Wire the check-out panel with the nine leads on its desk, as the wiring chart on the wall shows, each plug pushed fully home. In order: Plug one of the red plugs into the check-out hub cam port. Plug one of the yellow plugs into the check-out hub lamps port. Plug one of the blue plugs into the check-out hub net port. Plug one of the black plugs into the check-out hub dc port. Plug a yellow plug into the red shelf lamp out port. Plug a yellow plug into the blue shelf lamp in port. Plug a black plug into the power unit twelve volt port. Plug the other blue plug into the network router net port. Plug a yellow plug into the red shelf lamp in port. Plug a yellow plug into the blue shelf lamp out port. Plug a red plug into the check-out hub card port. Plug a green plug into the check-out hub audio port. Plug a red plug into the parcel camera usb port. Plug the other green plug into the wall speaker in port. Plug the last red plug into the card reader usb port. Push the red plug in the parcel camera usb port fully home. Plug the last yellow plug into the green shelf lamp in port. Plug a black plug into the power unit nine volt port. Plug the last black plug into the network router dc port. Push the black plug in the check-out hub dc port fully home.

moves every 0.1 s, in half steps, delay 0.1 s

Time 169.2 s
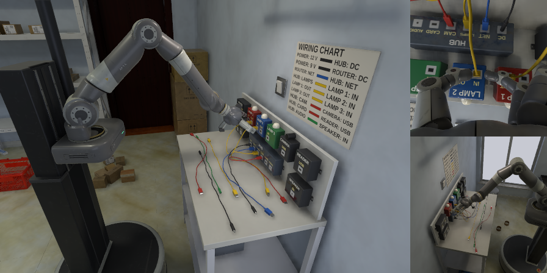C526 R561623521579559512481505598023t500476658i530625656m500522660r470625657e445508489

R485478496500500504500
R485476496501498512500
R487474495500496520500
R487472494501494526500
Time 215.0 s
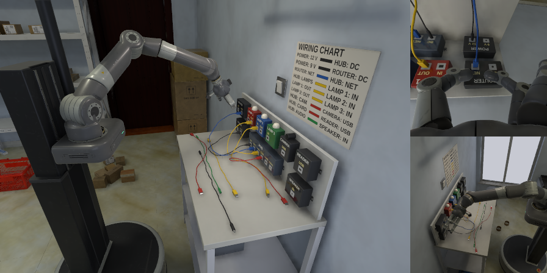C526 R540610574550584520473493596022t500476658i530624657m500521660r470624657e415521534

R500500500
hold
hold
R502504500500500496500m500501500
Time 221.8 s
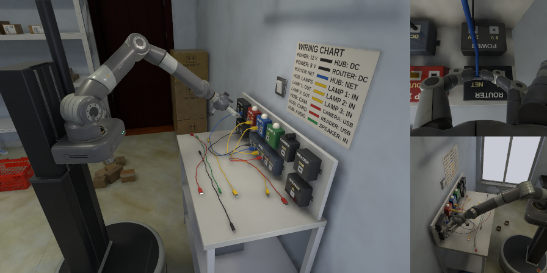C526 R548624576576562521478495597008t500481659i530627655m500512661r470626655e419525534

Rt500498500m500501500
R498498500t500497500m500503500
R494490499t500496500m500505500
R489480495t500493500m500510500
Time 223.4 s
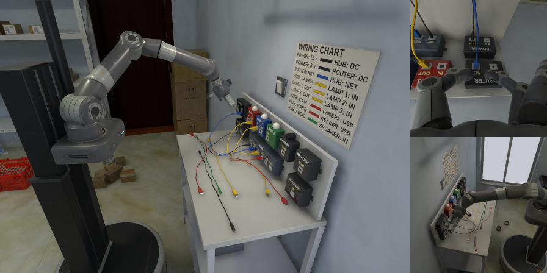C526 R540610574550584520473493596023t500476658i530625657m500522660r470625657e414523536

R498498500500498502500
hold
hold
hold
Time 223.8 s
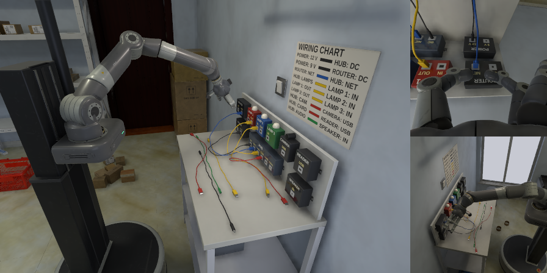C526 R540609574549585520472493596023t500476658i530625657m500522660r470625657e414522535

R498500486500506502500
R496500470500510504500
R490500451503516506500
R488500431503522508500e487488495
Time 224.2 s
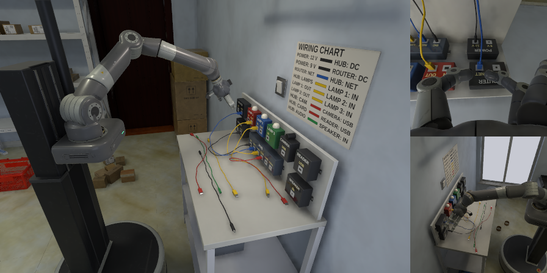C526 R539610570549585518478492597023t500476658i530625657m500522660r470625657e414522535

R486500415503528512500e487488495
R484502405504532514500e493486493
R488500401501532512500e497488492
R492500402501534512500e503494494
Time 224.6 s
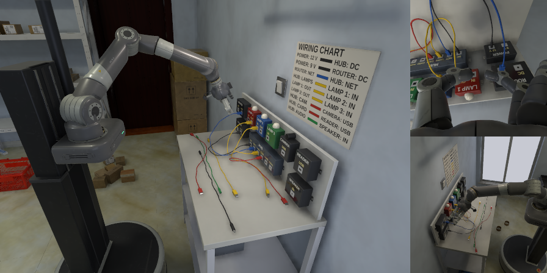C526 R535610550545589511500488599023t500476658i530625657m500522660r470625657e411518533

R495500406503534512500e509498495
R499500407503534512500
R501500409501534512500
R503500409501534512500
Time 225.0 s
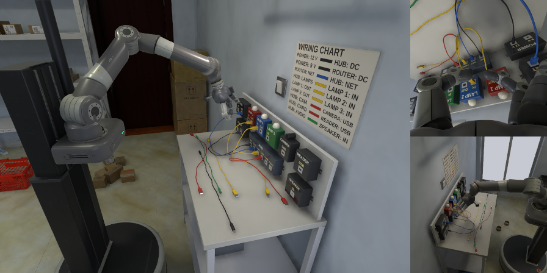C526 R534610530539592503527486595023t500476658i530625657m500522660r470625657e412516531

R501500409503534510500e525508493
R501500407503534510500e527510493
R501500409503534510500e533510490
R503500409503534510500e537508487
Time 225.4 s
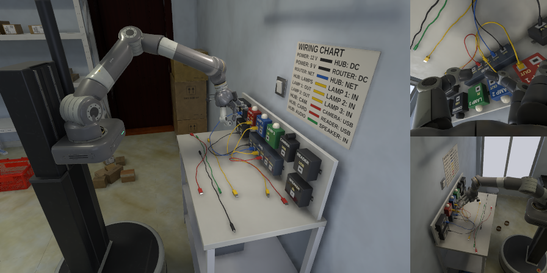C526 R534610509532595496551486585023t500476658i530625657m500522660r470625657e418517529

R501502409503534512500e540510483
R501500407503534512500e544512481
R501502409503534510500
R501510411503534510500
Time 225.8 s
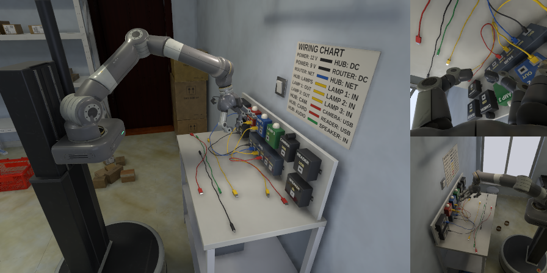C526 R534610489522597492573489568023t500476658i530625657m500522660r470625657e426519526

R502528413505532511500
R500548415507530511500e559528471
R499566424509528509500e557536473
R498574434509524507500e555536469
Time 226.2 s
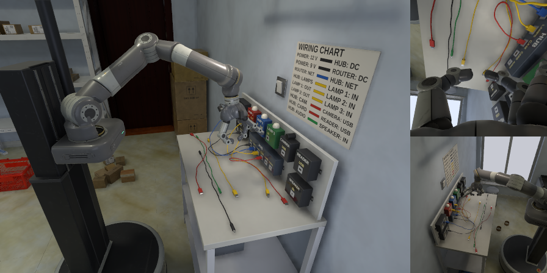C526 R534618470512599492588493548023t500476658i530625657m500522660r470625657e438524519

R496578436509522507500e554538467
R496578436509522507500e556540463
R498578438509522505500e553540459
R501576443509522505500e549544460
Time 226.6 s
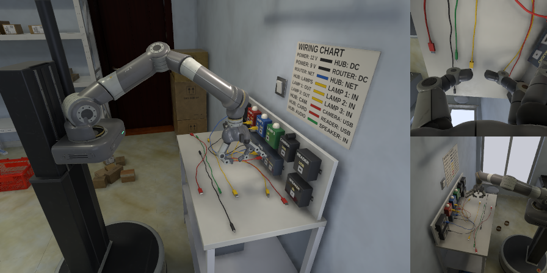C526 R533636456505600497595496531023t500476658i530625657m500522660r470625657e451532512

R508568465506514503500e541546471
R514556486e526540485
R514538498
R508524501
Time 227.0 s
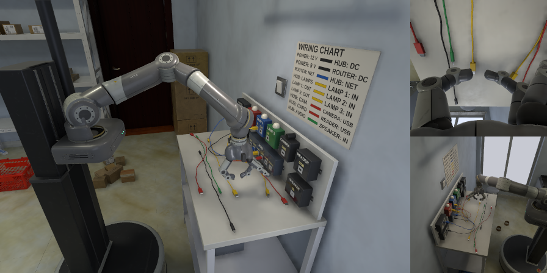C526 R535649450503600501597497523023t500476658i530625657m500522660r470625657e460542505

R506512501
R504506502
R500502502500502500500
hold
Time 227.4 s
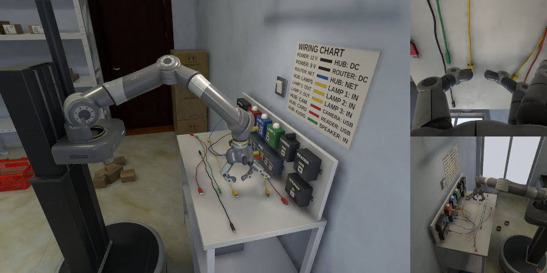C526 R537652450503600501597497522023t500476658i530625657m500522660r470625657e461545504

hold
R500500500i500497503r500497502
Ri500488510r500489509
Ri500487510r500487510
Ri500487510r500487510
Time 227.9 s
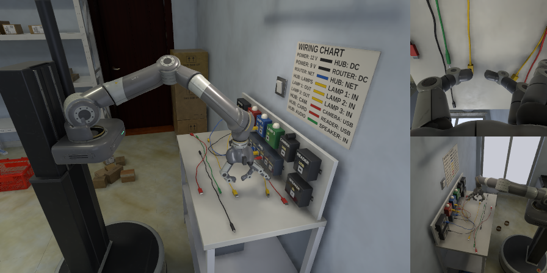C526 R536652450503600501598497522023t500476658i530622660m500522660r470621660e461545504

Ri500487508r500486509
Ri500488507r500487508
Ri500492505
Ri500492504r500492504
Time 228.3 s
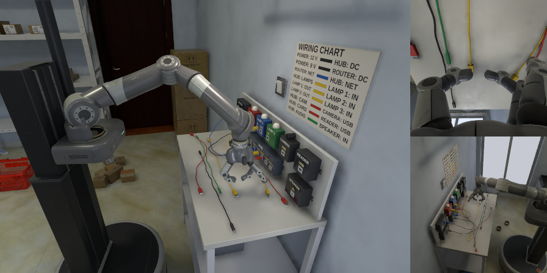C526 R536652450503600501598497522023t500476658i530604672m500522660r470604672e461545504

hold
Ri500496501r500496502
Ri500497501r500497501
hold
R502500500
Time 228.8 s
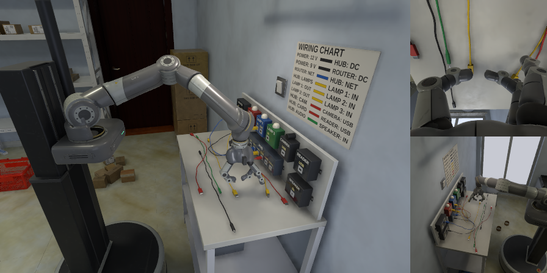C526 R536652450503600501598497522023t500476658i530596676m500522660r470595677e461545504

R512506503
R525514505
R539524507
R545528509
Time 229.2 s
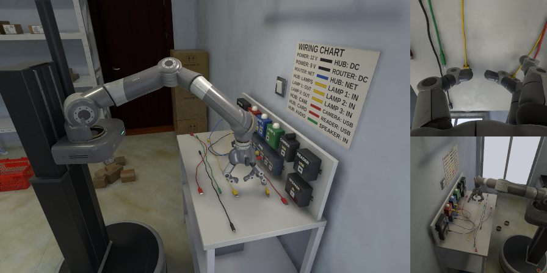C526 R540655451503600501598497522023t500476658i530595676m500522660r470594677e463547503

R535530508500498498500
R521528504e509528495
R506526501e508524499
R494524497
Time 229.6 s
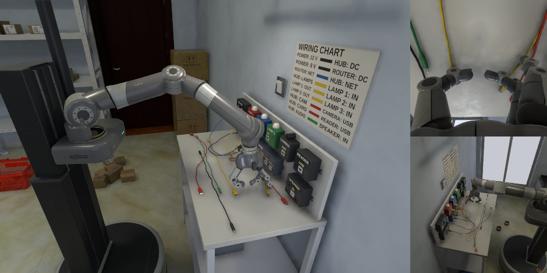C526 R547661452503600500597497523023t500476658i530595676m500522660r470594677e466555500

R477516495
R463506490i500498501
R456504489r500498501
R454504489r500497501
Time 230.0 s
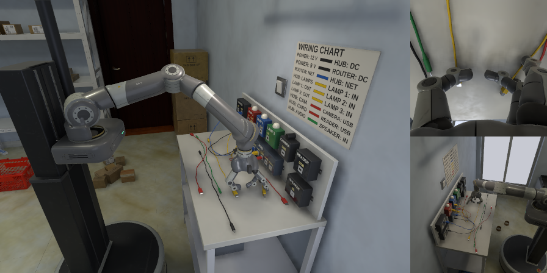C526 R542663451505600501597495523022t500476658i530598675m500522660r470596676e465554502

R453502492r500495502e488484516
R455500491r500494502e490486513
R469486494e491482507
R485470496r500496502e490478503
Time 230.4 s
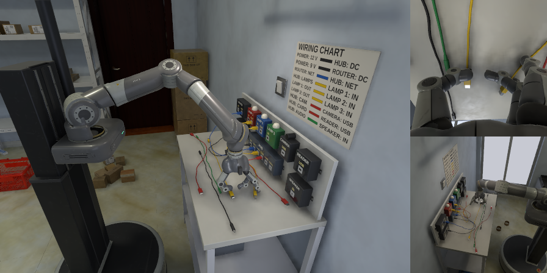C526 R532663449505600501597495523022t500476658i530596676m500522660r470592677e463549505

R496450498i500499500r500501500e490474501
R502440500498500502500r500503499e486470504
R520456496488498497500r500504499e488496520
R541480493475496493500r500503499
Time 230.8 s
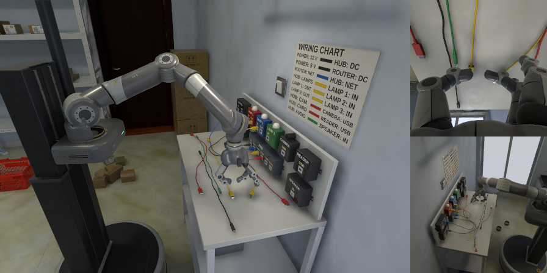C526 R532652448505600499597496523022t500476658i530594677m500522660r470592677e460543506

R552496494467494492500
R555498491465492490500
R555498489464492488500
R553498491466492488500
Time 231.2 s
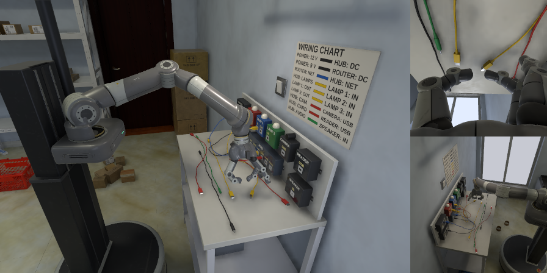C526 R543650446511596476596496529022t500476658i530594676m500522660r470594677e458551514

R546500494471492489500
R535500494477494491500e491556525
R524500495483496492500e492542519
R516500498489498495500
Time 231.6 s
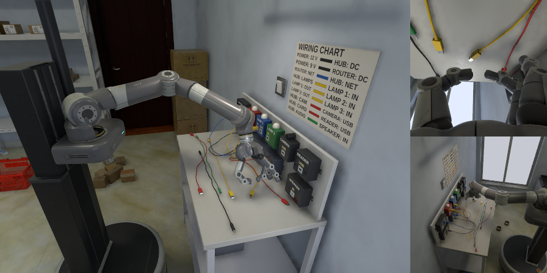C526 R553650444519589458594496534022t500476658i530594676m500522660r470595677e456563520

R508500497494498497500
R504500498496498498500
hold
hold
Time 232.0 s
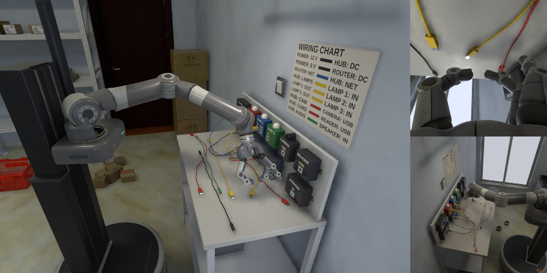C526 R554650443521587454594496535022t500476658i530594676m500522660r470595677e456566521

hold
Ri500508496r500509495
Ri500514492r500514492
Ri500514492r500514492
Ri500514491r500514491
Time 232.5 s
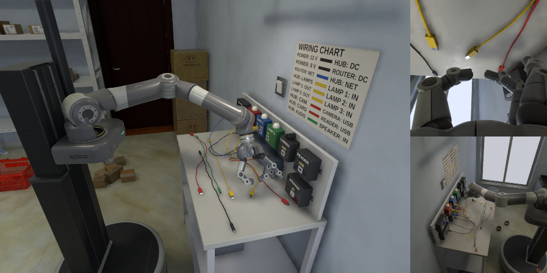C526 R554650443521586454594496535022t500476658i530603672m500522660r470604671e456567521

Ri500514491r500513491
Ri500511492r500513490
Ri500508494r500510492
Ri500507495r500507494
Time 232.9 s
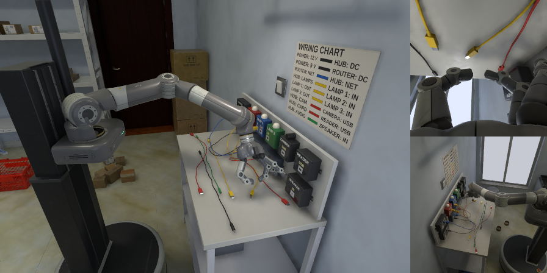C526 R554650443521586454594496535022t500476658i530618662m500522660r470620661e456567521

Ri500504497
Ri500504496r500503498
hold
hold
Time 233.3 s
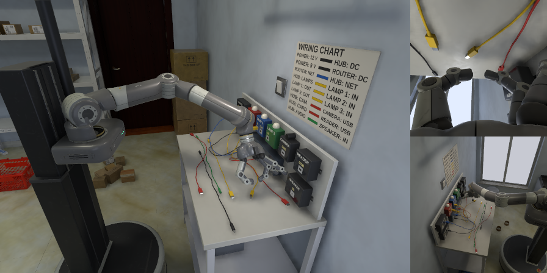C526 R554650443521586454594496535022t500476658i530624657m500522660r470626655e456567521

R498514502500502500500t500498500i500500501m500502500r500498502
R497530504500506500500
R497544506500508500500
R495550507500508500500i500499501
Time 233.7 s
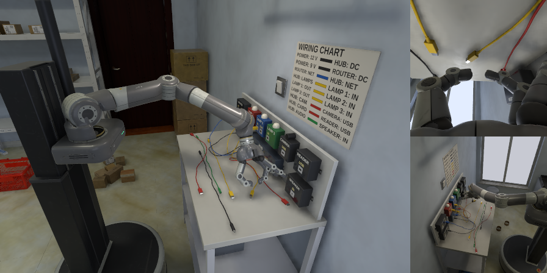C526 R554654444520586454595496532025t500475658i530625656m500524660r470625657e456569521

R494546503
R496536502500502500500
R498526500
R500522500
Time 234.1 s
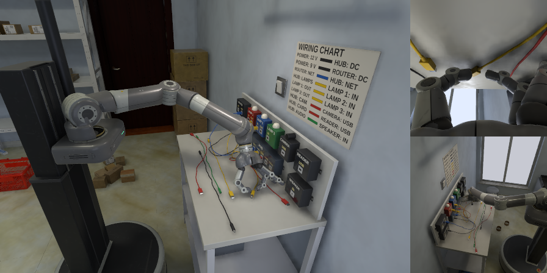C526 R553664445518586453596496529026t500475658i530625657m500524660r470625657e456575521

R500514500e500516500
R500512500i500499501
hold
hold
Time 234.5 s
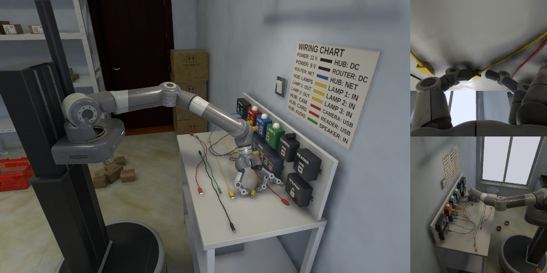C526 R553665445519586453596495529026t500475657i530627655m500524660r470625657e456577521

Rt500504501i500497502m500495500
hold
Rm500495500
Rt500503501m500494500
Rm500495500
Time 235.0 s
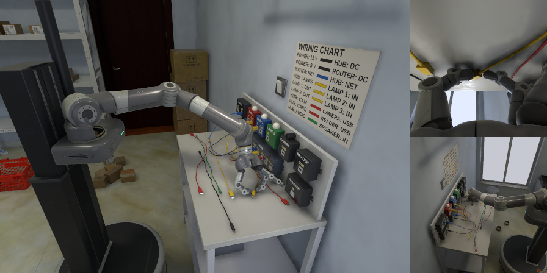C526 R553665445519587453596495529018t500478657i530627654m500519660r470625657e457577521

Rt500503501m500494500
Rt500503501m500494500
Rt500504501m500494500
Rt500501499m500496497
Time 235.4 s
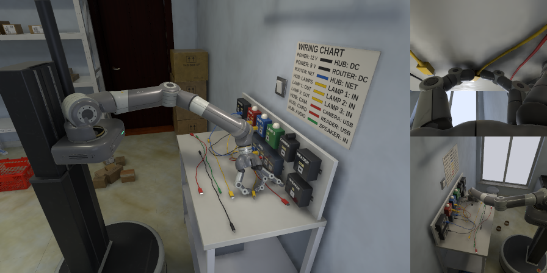C526 R553665445518587453596495529010t500480658i530627654m500513661r470625657e457577521

Rt500506496i500495505m500488492r500497503
Rt500512493i500493507m500481486r500493506
Rt500513493i500491508m500480487r500491508
R500504500t500515493i500493506m500478487r500492506
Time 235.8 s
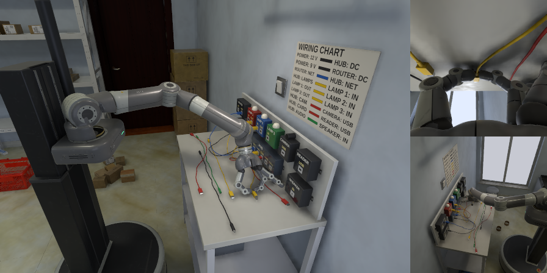C526 R553665445519587454596494529006t500481657i530626655m500510659r470620661e456577521

R498496500t500515492i500493506r500492506
R498484498t500516492i500493506m500478486r500493505
R498472498t500515491i500493506m500477485
R500460500t500514492i500492506m500479486
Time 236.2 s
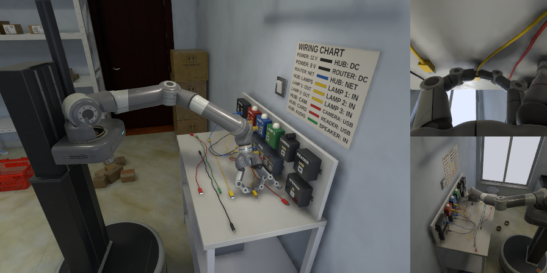C526 R553663445519587454596495529005t500482658i530620660m500510660r470607671e456576521

R500452502t500510494i500492506m500484490r500499500
R500454500t500507496i500492506m500489494
R500464500i500492505r500502499e498488502
R500478498i500492505
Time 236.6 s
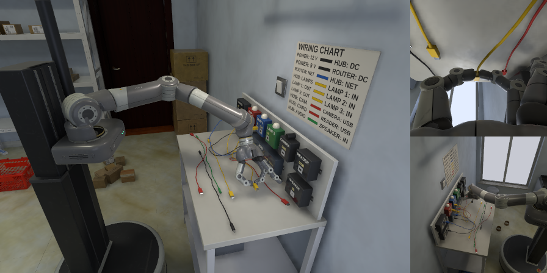C526 R553653445518587453596496529005t500482658i530611667m500510661r470601674e456570522

Ri500492505r500506496
Ri500492505
Ri500492504
hold
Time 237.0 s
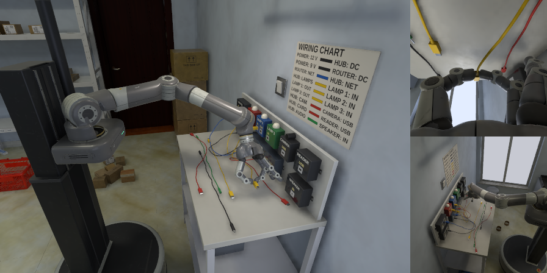C526 R553651445518587453596496529005t500482658i530603672m500510661r470604673e455569522

Ri500514491r500506496
Ri500514492
Ri500514491
Ri500513490r500506496
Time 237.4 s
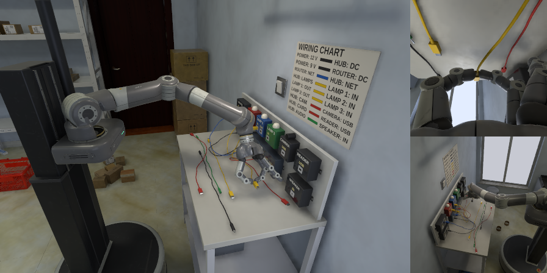C526 R553651445518586453596496529005t500482658i530611668m500510661r470604673e455569522

Ri500512491
Rr500506496
Ri500506496
hold
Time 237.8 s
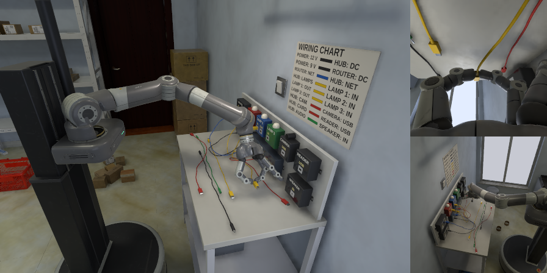C526 R553651445518586453596496529005t500482658i530624658m500510661r470607671e455569522

hold
hold
Ri500502498r500505496
hold
Ri500503497r500505496
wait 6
R487496506496498500500
R471494514492496501500
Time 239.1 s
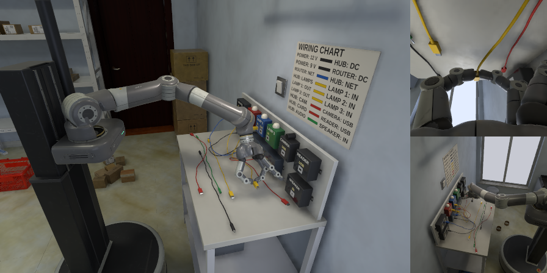C526 R553651445518586453596496529005t500482658i530626656m500510661r470609670e455569522

R453490524484494502500
R437486530478492505500
R422484536473488507500e415528577
R412482539471486508500e401536579
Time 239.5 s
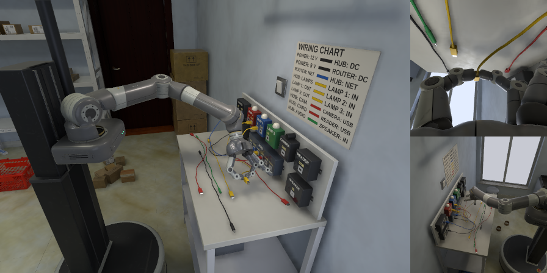C526 R541649450519580444594502535005t500482658i530626656m500510661r470609670e445570533

R409480543470486506500
R413476547470484506500
R435470558478478505500
R458464568490470501500e402482538
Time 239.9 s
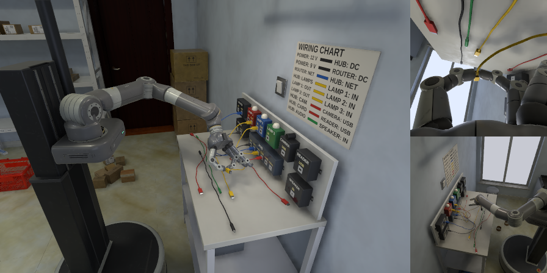C526 R522644460525568431588514546005t500482658i530626656m500510661r470609670e421576549

R478462569500466500500
R490460570504466500500
R496462569506468499500
R496462569508468499500
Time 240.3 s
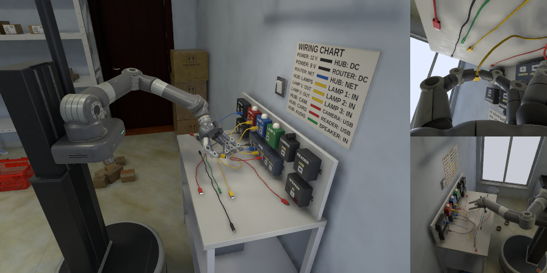C526 R519635476542568440573513567005t500482658i530626656m500510661r470608670e403566555

R496462567508466497500e454412489
R496462567508466497500e459406481
R498462569508466497500e466400472
R498460569508466497500e475390459
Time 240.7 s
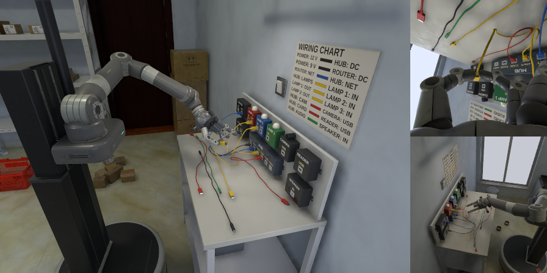C526 R518627491557570457554508584005t500482658i530626656m500510661r470608670e393546553

R498462567508466499500e485384445
R498464567508464499500e494384434
R500466563508466497500
R499468559506470497500
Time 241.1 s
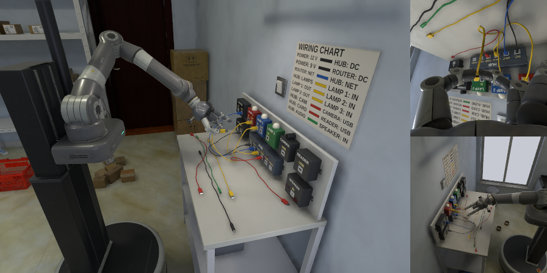C526 R518619507567571478530502596005t500482658i530626656m500510661r470608670e389522542

R507474562506470503500
R519482570507466507500
R533492573506468513500
R541504572504470520500
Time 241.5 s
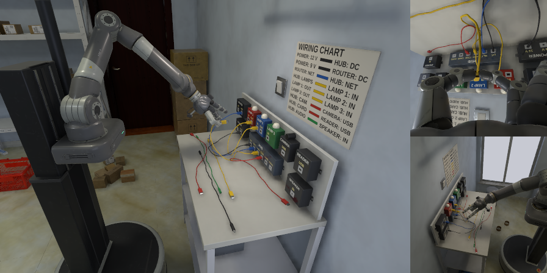C526 R520614520569573495509499600005t500482658i530626656m500510661r470608670e395503524

R545516573503470522500e572508483
R551518570503472522500e574522495
R550518566503474524500e574532499
R548518563503474522500e575538501
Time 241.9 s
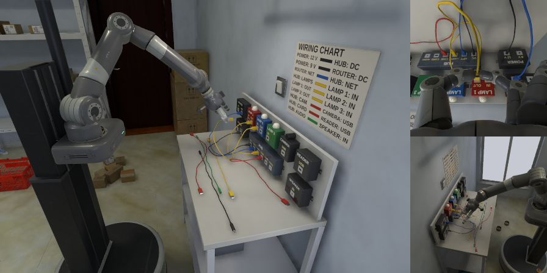C526 R531617538555583511485497599005t500482658i530626656m500510661r470608670e409504521

R548520547502480516500e567540504
R550520528503490508500e557540505
R540518515
R527514507502500502500
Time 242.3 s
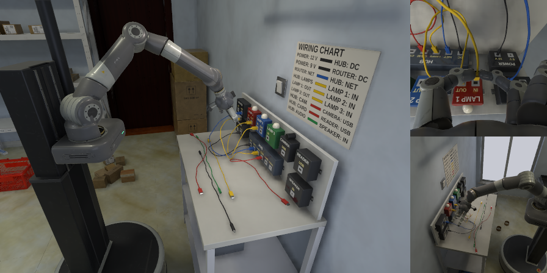C526 R542621547545588517474495596005t500482658i530626656m500510661r470608670e423513523

R516508502
R510504501
hold
hold
